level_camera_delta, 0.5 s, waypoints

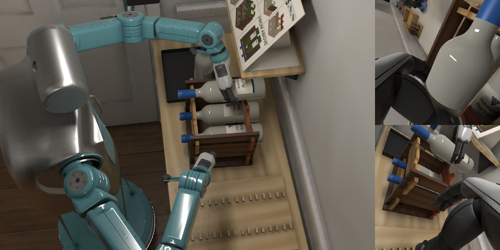R 47 1388 552, 2 100 3, 41 -4 91, 71, tips 15 4 125, 24 89 126, 7 90 126. L 149 1396 866, 40 91 10, -10 -7 99, 68, tips 16 -6 124, 22 -88 125, 4 -88 126. Base. Camera 1671, 0 89 46, 100 0 0

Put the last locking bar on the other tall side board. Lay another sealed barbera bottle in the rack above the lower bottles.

R499500500500500500499t500500500i500500500m500500500 L501520502500503496485t499463494i499522498m501512498 B500500500
